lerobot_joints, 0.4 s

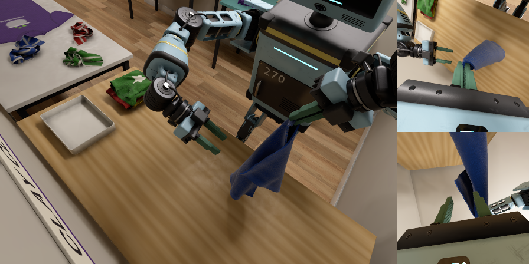R joints 117 17 -111 59 -8 69 -89, 550 19 364, -29 84 -47, -94 -33 0, 45. L joints 124 41 -72 90 121 -93 -106, 467 146 516, 4 -51 -86, -24 83 -50, 3. Torso joints 483. Base. Camera 874 183 844, -50 -37 -78, -68 72 10
{"right_j1.pos": 117.0, "right_j2.pos": 17.1, "right_j3.pos": -110.8, "right_j4.pos": 59.1, "right_j5.pos": -7.9, "right_j6.pos": 68.8, "right_j7.pos": -89.2, "right_grip.pos": 41, "left_j1.pos": 123.9, "left_j2.pos": 41.4, "left_j3.pos": -72.1, "left_j4.pos": 89.9, "left_j5.pos": 120.8, "left_j6.pos": -92.6, "left_j7.pos": -106.1, "left_grip.pos": 3, "t1.pos": 483.3, "forward.pos": 0.0, "left.pos": 0.0, "turn_left.pos": 0.0}

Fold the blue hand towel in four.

{"right_j1.pos": 114.6, "right_j2.pos": 6.1, "right_j3.pos": -110.6, "right_j4.pos": 43.4, "right_j5.pos": -8.5, "right_j6.pos": 77.4, "right_j7.pos": -90.0, "right_grip.pos": 41, "left_j1.pos": 123.8, "left_j2.pos": 41.3, "left_j3.pos": -72.1, "left_j4.pos": 89.9, "left_j5.pos": 120.8, "left_j6.pos": -92.5, "left_j7.pos": -106.1, "left_grip.pos": 5, "t1.pos": 483.6, "forward.pos": 0.1, "left.pos": 0.1, "turn_left.pos": 0.0}
